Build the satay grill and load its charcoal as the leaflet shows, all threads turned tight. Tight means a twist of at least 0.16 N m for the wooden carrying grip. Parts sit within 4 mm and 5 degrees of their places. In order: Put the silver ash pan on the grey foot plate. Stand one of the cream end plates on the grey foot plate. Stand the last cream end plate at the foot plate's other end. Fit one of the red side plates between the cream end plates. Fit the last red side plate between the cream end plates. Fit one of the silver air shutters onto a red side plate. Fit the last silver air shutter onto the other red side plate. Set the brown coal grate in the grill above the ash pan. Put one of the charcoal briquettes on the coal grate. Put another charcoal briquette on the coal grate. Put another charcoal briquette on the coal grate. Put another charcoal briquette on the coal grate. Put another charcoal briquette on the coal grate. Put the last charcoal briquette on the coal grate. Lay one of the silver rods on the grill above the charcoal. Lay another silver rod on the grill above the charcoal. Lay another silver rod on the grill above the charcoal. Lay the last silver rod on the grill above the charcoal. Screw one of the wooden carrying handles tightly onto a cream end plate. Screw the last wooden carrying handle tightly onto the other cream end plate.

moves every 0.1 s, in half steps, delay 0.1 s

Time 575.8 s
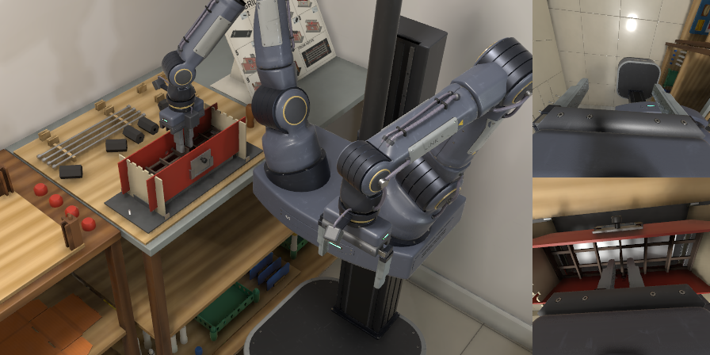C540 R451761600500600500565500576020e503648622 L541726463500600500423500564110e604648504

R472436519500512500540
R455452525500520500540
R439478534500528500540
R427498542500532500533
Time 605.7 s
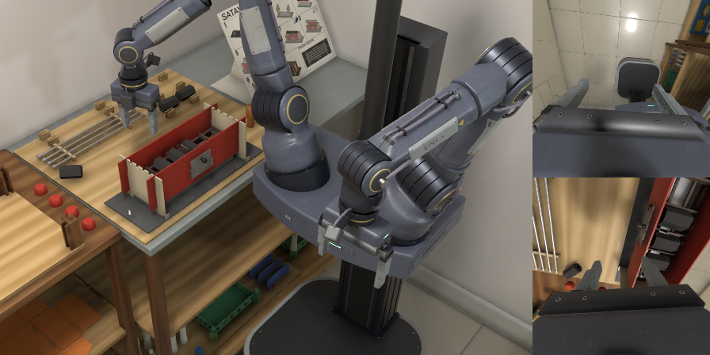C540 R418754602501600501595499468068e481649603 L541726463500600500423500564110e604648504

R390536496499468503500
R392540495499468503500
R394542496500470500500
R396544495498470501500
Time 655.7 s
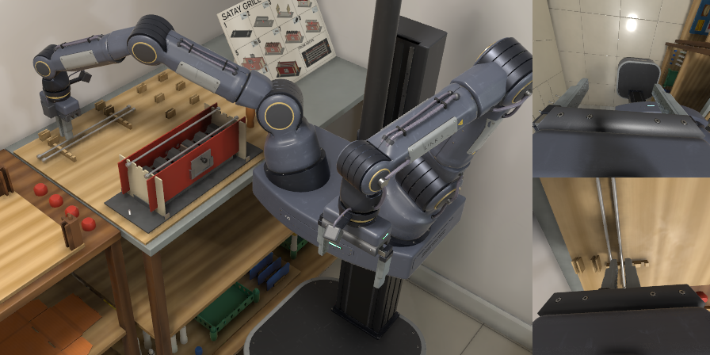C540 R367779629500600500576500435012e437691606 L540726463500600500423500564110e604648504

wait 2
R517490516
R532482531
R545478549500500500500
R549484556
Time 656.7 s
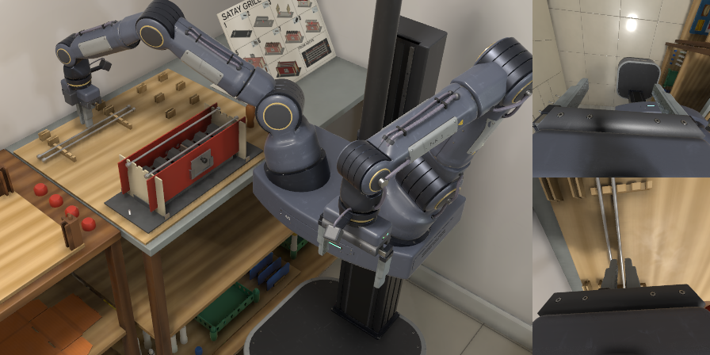C540 R379780643500600500576500435012e441685612 L540726463500600500423500564110e604648504

R506546504
R504536500
R502516499
hold
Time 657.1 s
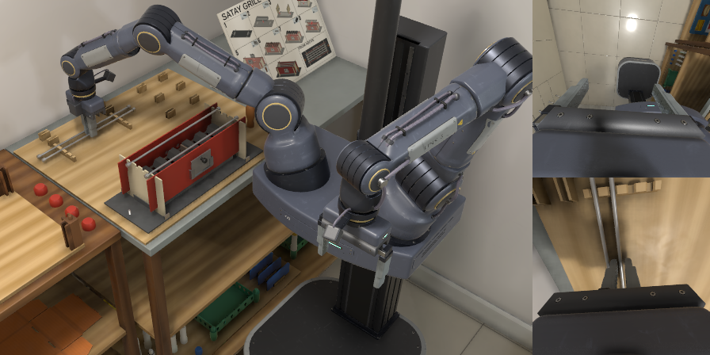C540 R380788643500600500576500435012e439688612 L540726463500600500423500564110e604648504

hold
R503498501500500500488
hold
hold
hold
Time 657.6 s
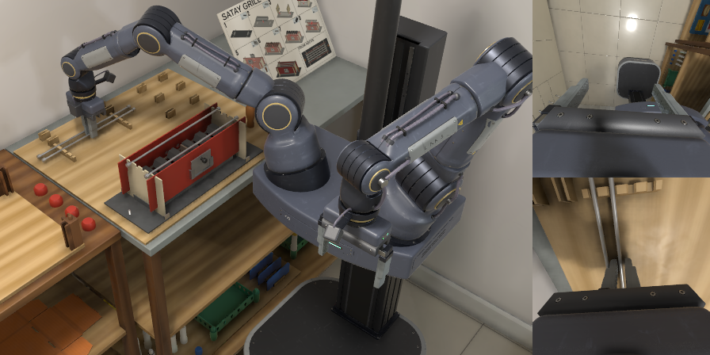C540 R380788643500600500576500435010e439689612 L540726463500600500423500564110e604648504

hold
hold
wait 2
R504470498
R507442496
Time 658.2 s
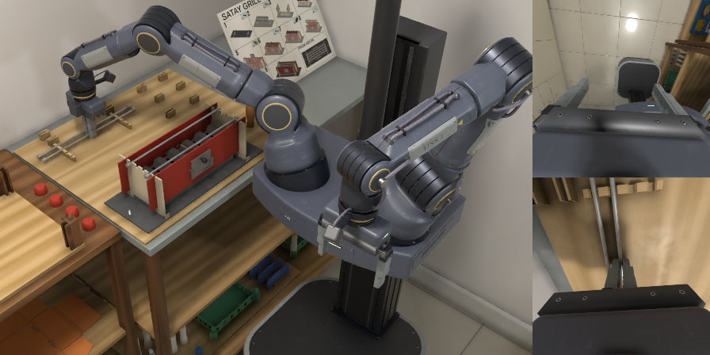C540 R380787643500600500576500436005e440688612 L540726463500600500423500564110e604648504

R520420487
R536414479
R558418468
R575428457
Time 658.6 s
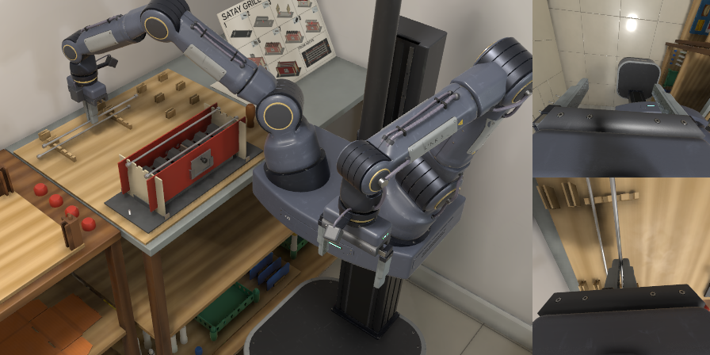C540 R386770639500600500576500435005e449674609 L540726463500600500423500564110e604648504

R586444449
R592454446e585426495
R595464445
R593468445
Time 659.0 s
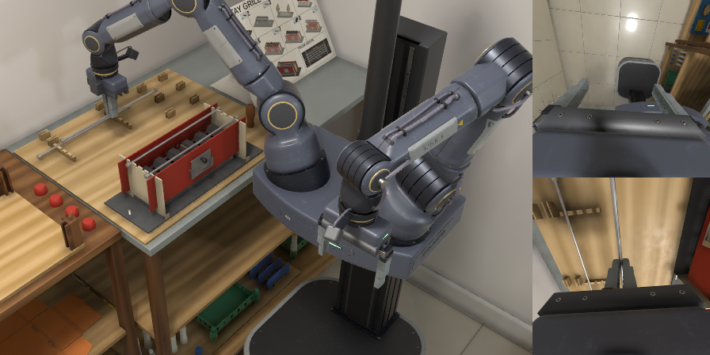C540 R405760628500600500576500435005e466658607 L541726463500600500423500564110e604648504

R595474445
R597476444
R599478443
R597480444
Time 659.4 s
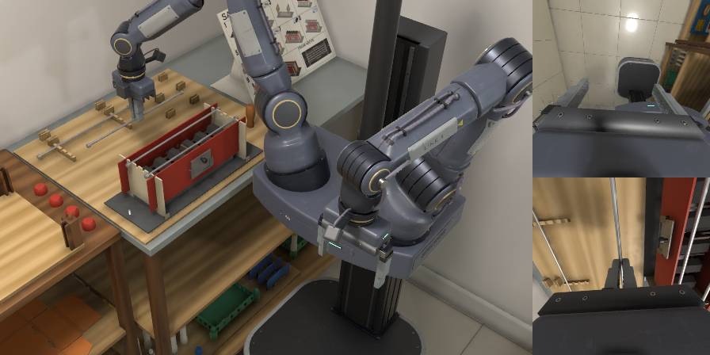C540 R425756616500600500576500435005e486649611 L541726463500600500423500564110e604648504

R597482444
R597486444
R593490445
R586494449
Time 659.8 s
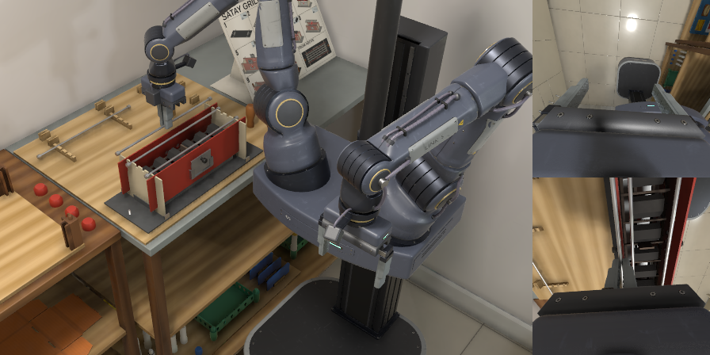C540 R444753604500600500576501435005e505647618 L541726463500600500423500564110e604648504

R565502460
R541510475
R517510489
R505504497
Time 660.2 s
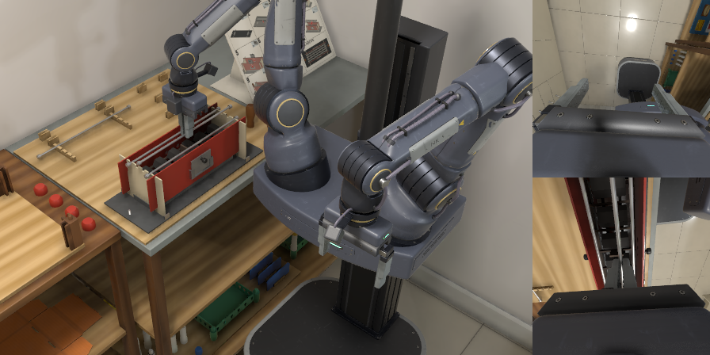C540 R454754598500600500576500435005e512648621 L541726463500600500423500564110e604648504

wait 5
R501500502
hold
hold
R500498500
R500500500
R500512500500498500500
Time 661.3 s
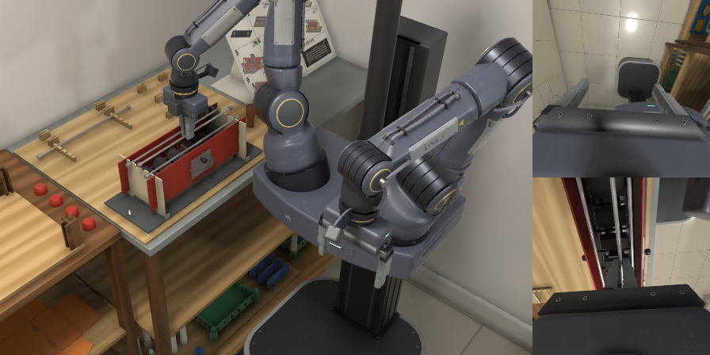C540 R454755598500600500576500435005e511648620 L541726463500600500423500564110e604648504

R501522502
R501526502
R501524502
R503514501
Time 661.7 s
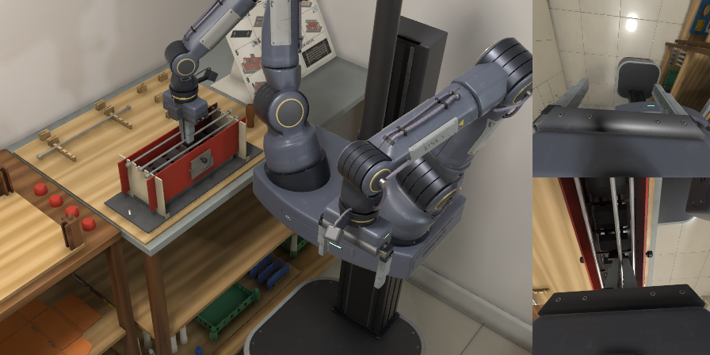C540 R454759598500600500577500436005e507647619 L541726463500600500423500564110e604648504

hold
hold
R500500500500500500510
R500500500500500500507
hold
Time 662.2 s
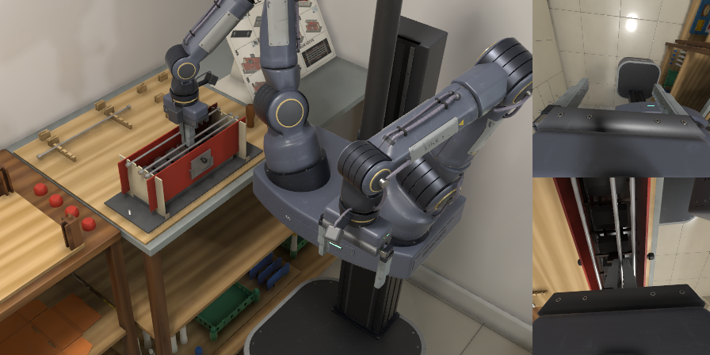C540 R454760598500600500577500436005e506647618 L541726463500600500423500564110e604648504

hold
R503500501
hold
hold
hold
